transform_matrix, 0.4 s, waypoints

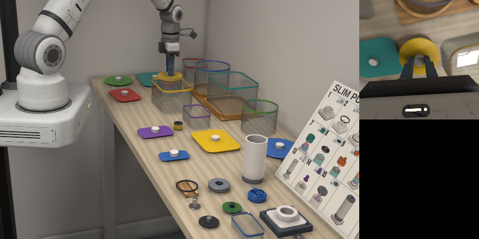R 416 465 87, 0 0 -100, 26 -97 0, 24. Base. Camera 491 -1417 671, -1 92 -38, 100 3 4
matrix: 0.966 0.259 0.002 0.416 0.259 -0.966 0.003 0.465 0.003 -0.002 -1.000 0.087; gripper: 0.024
base: 0.000 0.000 0.000

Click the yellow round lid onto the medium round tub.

matrix: 0.961 0.277 -0.002 0.421 0.277 -0.961 -0.001 0.458 -0.003 0.000 -1.000 0.180; gripper: 0.000
